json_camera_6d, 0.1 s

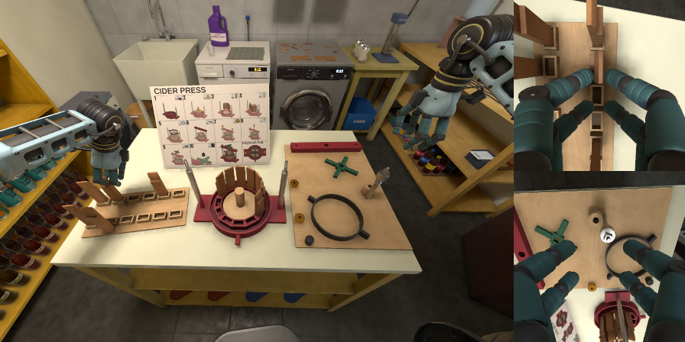R 397 -88 516, -1 68 74, -5 73 -68, 45, tips 19 -30 131, 19 30 131, -19 30 131, -19 -30 131. L -441 23 606, -36 67 65, -14 -73 67, 10, tips 19 13 131, 19 -13 131, -19 -13 131, -19 13 131. Base. Head -6 48. Camera 1426, 0 -67 -74
{"right": {"position": [0.397, -0.088, 0.516], "rotation": [0.999, 0.039, -0.024, -0.045, 0.735, -0.677], "gripper": 0.045, "thumb": [0.019, -0.030, 0.131], "index": [0.019, 0.030, 0.131], "middle": [-0.019, 0.030, 0.131], "ring": [-0.019, -0.030, 0.131]}, "left": {"position": [-0.441, 0.023, 0.606], "rotation": [-0.923, -0.146, -0.357, -0.144, -0.728, 0.671], "gripper": 0.010, "thumb": [0.019, 0.013, 0.131], "index": [0.019, -0.013, 0.131], "middle": [-0.019, -0.013, 0.131], "ring": [-0.019, 0.013, 0.131]}, "base": [0.000, 0.000, 0.000], "head": [-0.109, 0.830]}

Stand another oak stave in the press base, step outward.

{"right": {"position": [0.397, -0.088, 0.515], "rotation": [0.999, 0.039, -0.024, -0.045, 0.735, -0.677], "gripper": 0.045, "thumb": [0.019, -0.031, 0.131], "index": [0.019, 0.030, 0.131], "middle": [-0.019, 0.030, 0.131], "ring": [-0.019, -0.030, 0.131]}, "left": {"position": [-0.442, 0.030, 0.612], "rotation": [-0.922, -0.146, -0.358, -0.145, -0.729, 0.669], "gripper": 0.000, "thumb": [0.019, 0.008, 0.131], "index": [0.019, -0.008, 0.131], "middle": [-0.019, -0.008, 0.131], "ring": [-0.019, 0.008, 0.131]}, "base": [0.000, 0.000, 0.000], "head": [-0.109, 0.830]}
